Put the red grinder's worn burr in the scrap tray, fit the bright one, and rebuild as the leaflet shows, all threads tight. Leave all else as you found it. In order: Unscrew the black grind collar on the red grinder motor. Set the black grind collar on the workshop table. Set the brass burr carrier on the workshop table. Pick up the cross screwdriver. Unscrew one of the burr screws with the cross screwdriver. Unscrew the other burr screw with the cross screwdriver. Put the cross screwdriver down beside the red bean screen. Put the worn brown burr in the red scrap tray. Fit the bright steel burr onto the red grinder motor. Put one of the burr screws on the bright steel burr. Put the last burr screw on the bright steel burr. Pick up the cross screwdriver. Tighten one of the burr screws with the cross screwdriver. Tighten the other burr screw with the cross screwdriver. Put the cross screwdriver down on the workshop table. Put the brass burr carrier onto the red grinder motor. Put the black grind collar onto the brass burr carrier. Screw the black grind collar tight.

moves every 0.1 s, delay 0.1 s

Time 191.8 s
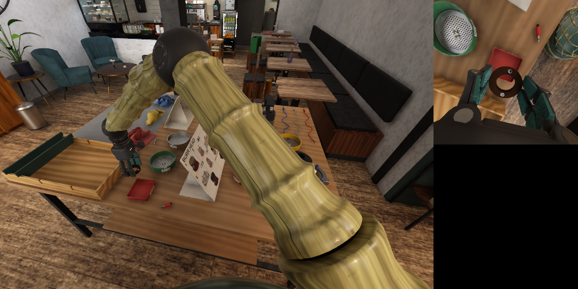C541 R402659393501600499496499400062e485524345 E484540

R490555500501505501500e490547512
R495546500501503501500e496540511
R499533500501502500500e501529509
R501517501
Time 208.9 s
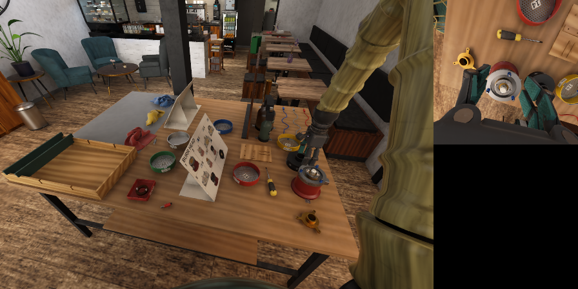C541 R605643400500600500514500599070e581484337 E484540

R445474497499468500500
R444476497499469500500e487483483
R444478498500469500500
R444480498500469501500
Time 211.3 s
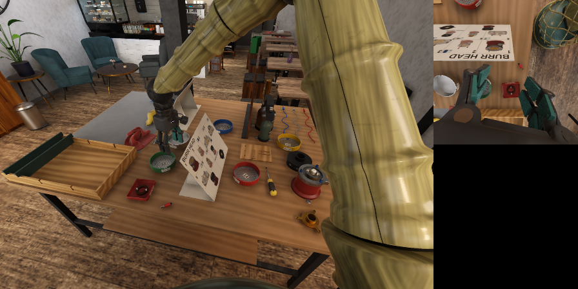C541 R455618393500600500452500412070e536488342 E484540

R447526498500470501500
R450531498500470501500
R453536498500471501500
R456541498500473501500
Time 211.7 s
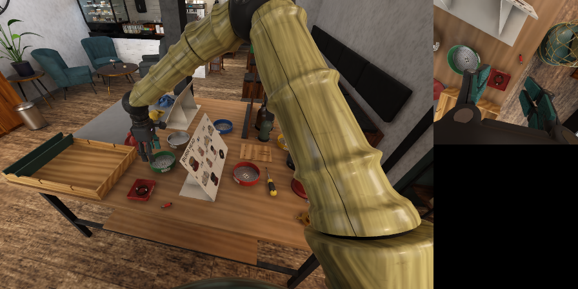C541 R432629392501600499496499400070e522504351 E484540

R460544499501474501500
R466549499501476501500e473547514
R472552499500478501500
R478555500500480501500
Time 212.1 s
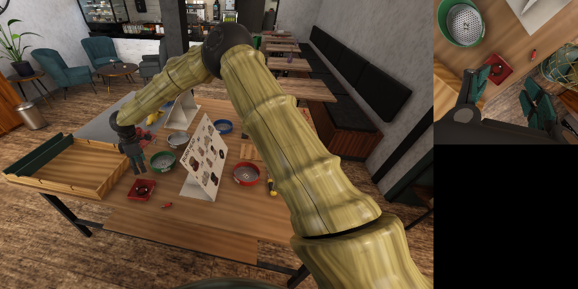C541 R413651391501600499539499408070e508523358 E484540

R482557499501482501500
R487558499501484501500e482547507
R491557500501486501500e486546506
R497548501501490501500e491536504
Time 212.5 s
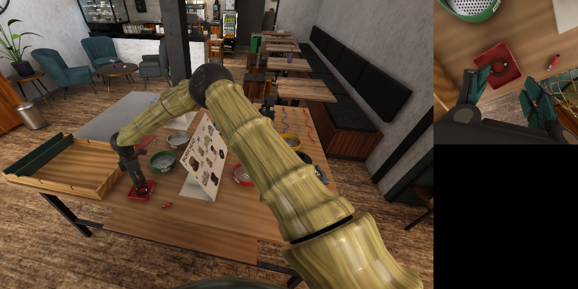C541 R406675390501600499562499422070e499544362 E484540

R500535500501494501500e494524502
R501518500501497500500e497513501
Re499504500
hold
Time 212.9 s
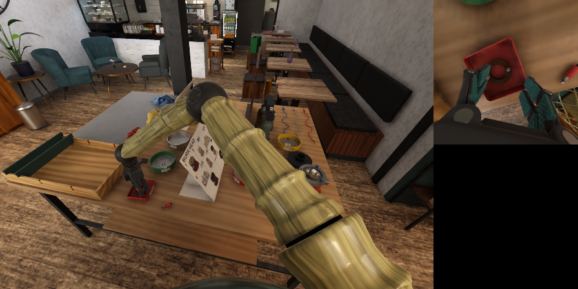C541 R405688390501600500569499428070e496557363 E484540

hold
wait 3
R501500501
hold
R500500500
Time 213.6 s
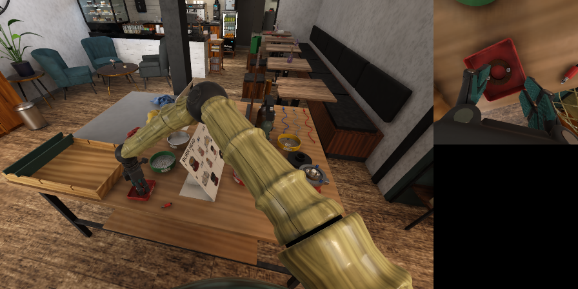C541 R405688391500600500569500427070e496556363 E484540

hold
hold
R500499500500500500460
R501499500500500501460
R501501500500500501460
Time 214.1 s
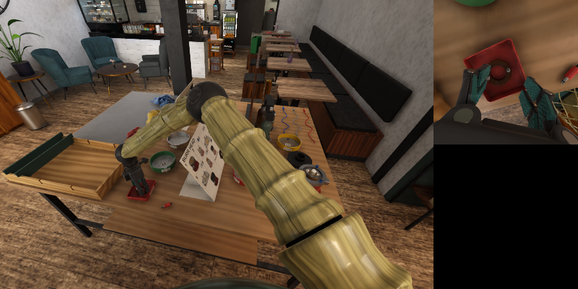C541 R405688391500600500569500427068e496556363 E484540

R500503500500500500473
R499506500
R500508500
R500509499
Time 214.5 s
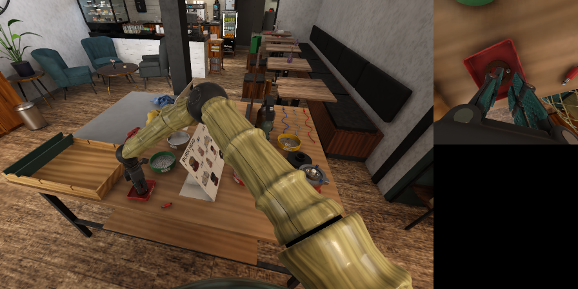C541 R405689391500600500569500427022e496557363 E484540

R500509499
R500509500
R500508500
R500506500
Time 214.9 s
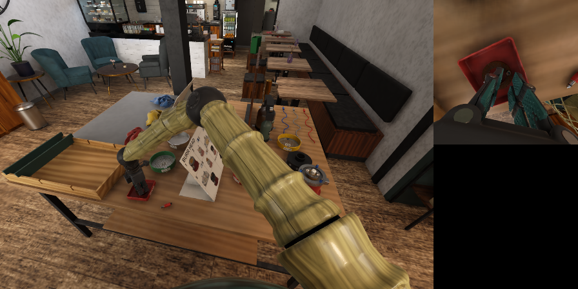C541 R405693391500600500569500427022e495560363 E484540

R500504500
R500502500
hold
hold
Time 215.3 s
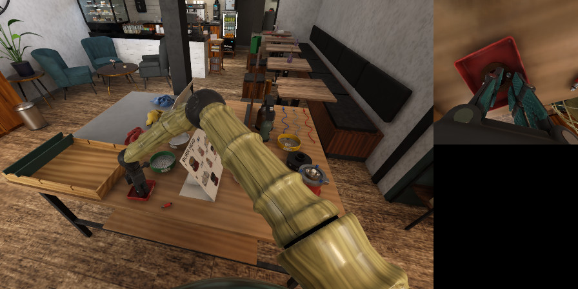C541 R405695391500600500569500427022e494562363 E484540

R500501499
R500502500
hold
hold
R500499499
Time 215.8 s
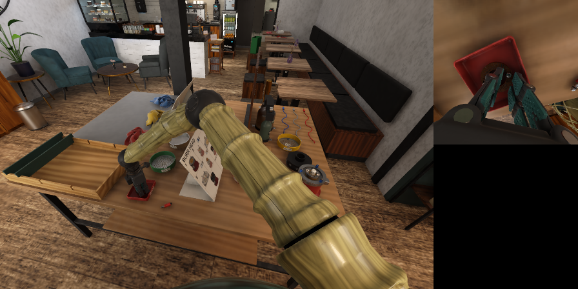C541 R405695391500600500569500427022e494562363 E484540

R500498499
hold
hold
hold
R500499500500500500478
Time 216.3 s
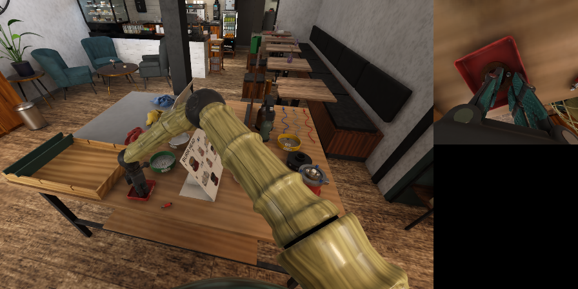C541 R405695391500600500569500427022e494561363 E484540

hold
hold
hold
hold
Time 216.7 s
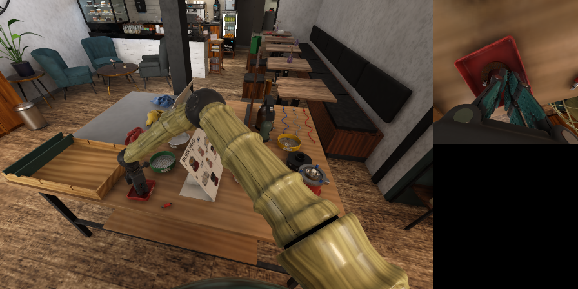C541 R405695391500600500569500427008e494561363 E484540

hold
R500496500
R500490500
R500480499
R501471499500501500500
R503459500500503500500e511471500
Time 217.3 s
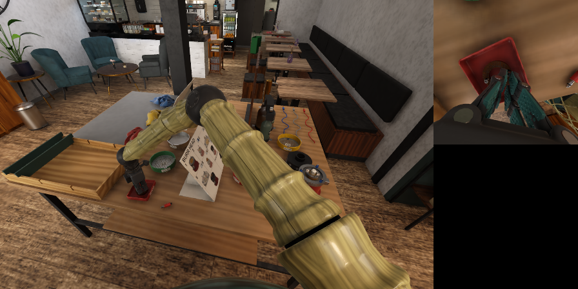C541 R405692391500600500569500427008e495557362 E484540

R504449501500504500500e515464499
R507443501499505500500e517460498
R511442500499506499500e519460497
R516442501499508499500
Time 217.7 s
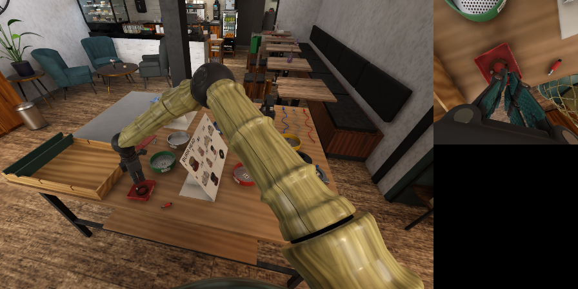C541 R407673391499600501565501424008e501542362 E484540

R520444501499509499500
R526446502499509500500
R531450503500510500500e533461494
R536453504500511499500e537463493
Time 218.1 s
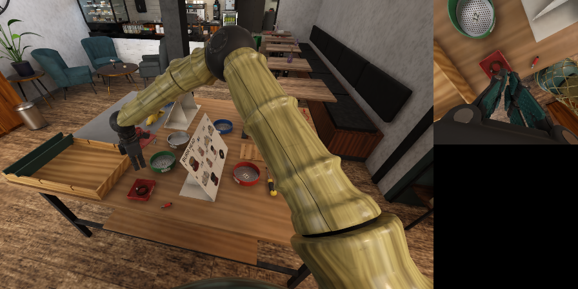C541 R416646391499600500554501416008e512523359 E484540

R540457504499512499500
R545462504499513499500
R549466504499513499500
R552470504499513500500
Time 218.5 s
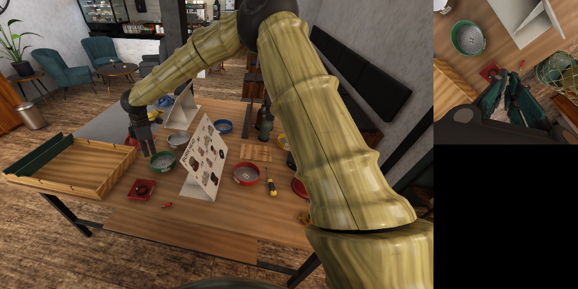C541 R433627393500600501539501408008e529507355 E484540

R555475505499514499500e546476489
R557480506500514499500e546480489
R558485506500514499500
R558488505499514499500
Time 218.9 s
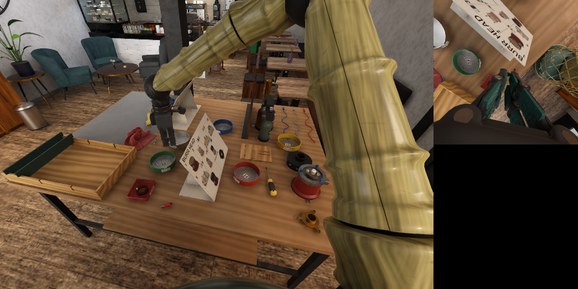C541 R453617395499600500522500402008e549495350 E484540

R559491505499515499500
R560495505500515499500e543489486
R560497505500514499500
R561500506499514499500
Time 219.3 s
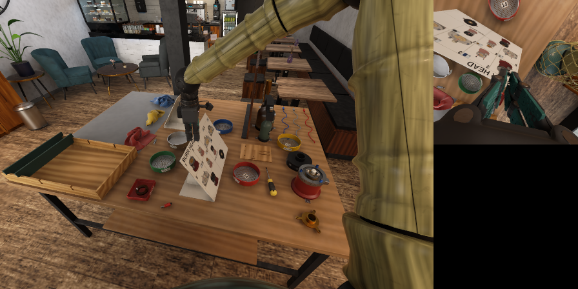C541 R481612398499600500498500400008e568489344 E484540

R560502506499514499500
R559504505500513499500e538497486
R560505505500513499500e538499486
R560508505500514499500e535501487
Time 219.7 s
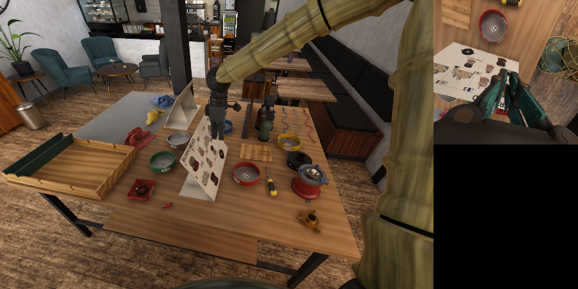C541 R507612400499600500478500403008e585487338 E484540

R559509506500514500500
R558511505500514499500
R558511505500514499500
R557512505500513499500e529506488
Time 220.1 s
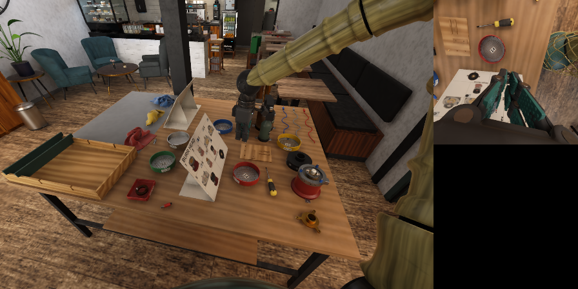C541 R532616402499600500458500409008e600488332 E484540

R557514505500513499500e530508490
R558516505500513499500e526508491
R557517506500514499500e524508491
R556519505500514499500
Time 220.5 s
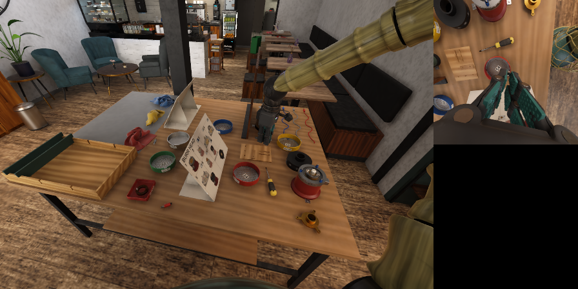C541 R557622405499600500441499419008e613491327 E484540

R555519505500514499500
R555520505501514499500e520512494
R555522505501514499500
R554524504500514499500
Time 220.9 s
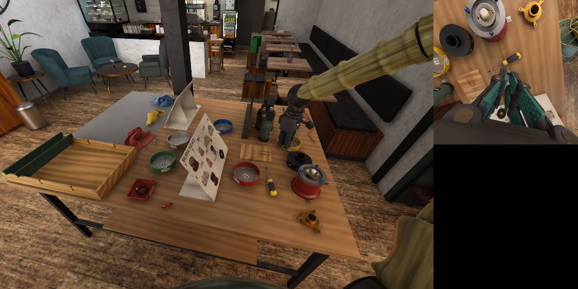C541 R582631407500600500425500434008e624496324 E484540

R553524505500514499500
R551527504500515500500e518518501
R550529504500516500500e518521502
R548533504501517499500e513522506
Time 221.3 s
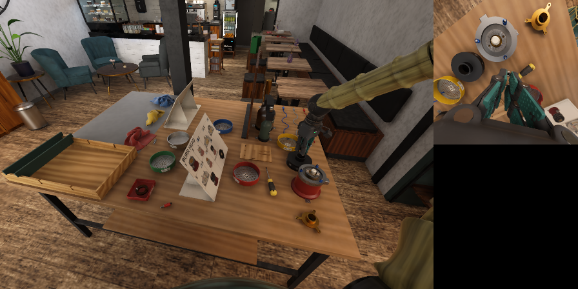C541 R605642409499600499413499452008e632503324 E484540

R543536504501517499500
R527534502500513499500
R511528501500509499500
R501515500
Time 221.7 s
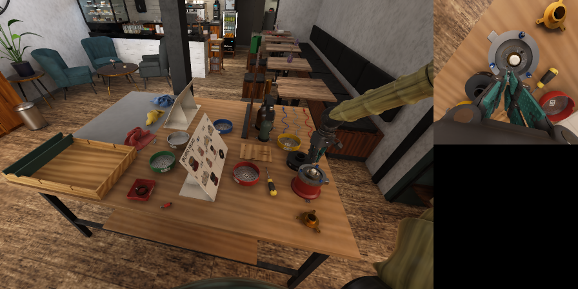C541 R622657411499600499404499473008e636513327 E484540

R498503499
hold
hold
hold
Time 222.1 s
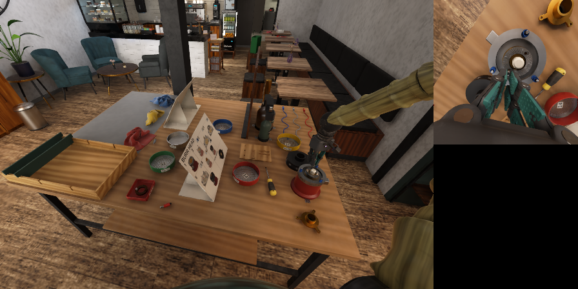C541 R623661411500600500403500477008e634514330 E484540

hold
hold
R500501500
hold
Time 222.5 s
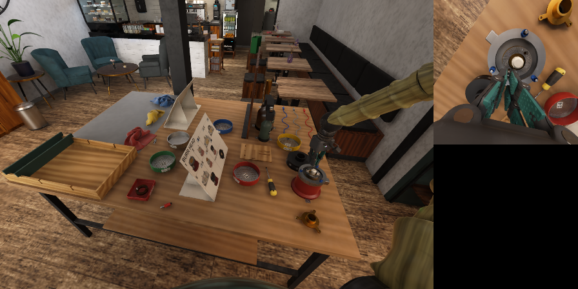C541 R624661411500600500403500477008e635514330 E484540

hold
hold
hold
R499504499
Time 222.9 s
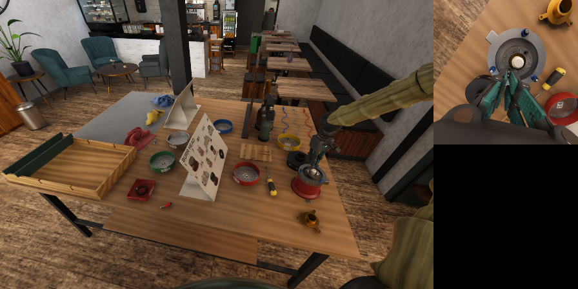C541 R623661411500600500403500477008e635514330 E484540

R499508499
R499509499
R499507499
R499505499
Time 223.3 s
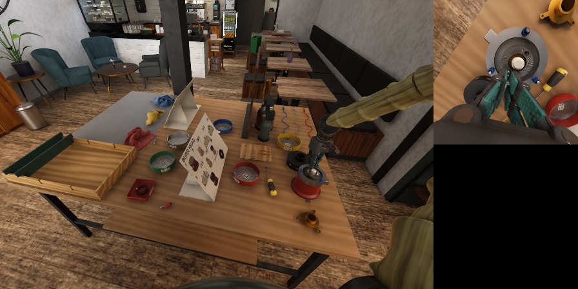C541 R623664411500600500403500477008e635516331 E484540

R499503499
hold
hold
hold
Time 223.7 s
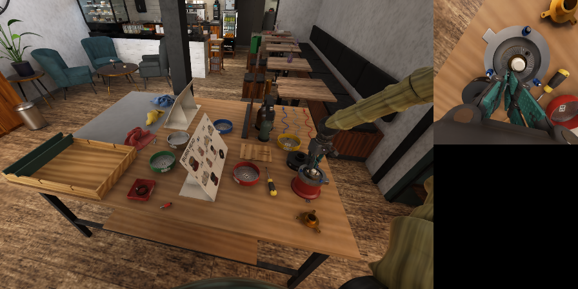C541 R623666411500600500403500477008e634517332 E484540

hold
hold
R499498499
hold
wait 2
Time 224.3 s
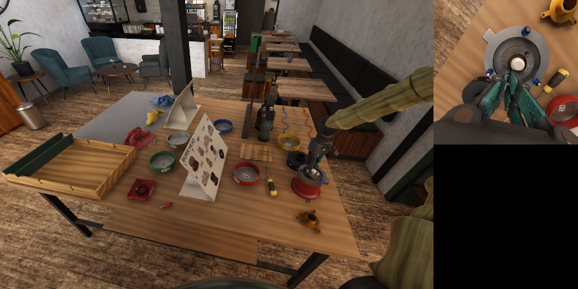C541 R623665411500600500403500477008e634516332 E484540

R499501500
R499503500
R500503499e504504499
R500502499e505504499
Re502502500
